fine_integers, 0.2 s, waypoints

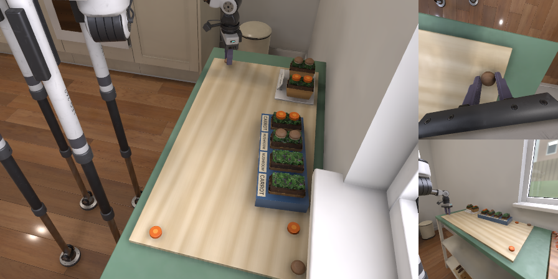R 577 300 837, 0 0 -100, -20 98 0, 30. Base. Camera 547 -846 1545, -3 70 -71, 100 4 0
57737,29995,83741,3079,-31254,-44,2998,0,0,0

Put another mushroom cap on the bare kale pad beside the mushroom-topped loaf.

57986,28701,88142,3080,-31258,-77,2876,3,-3,-1
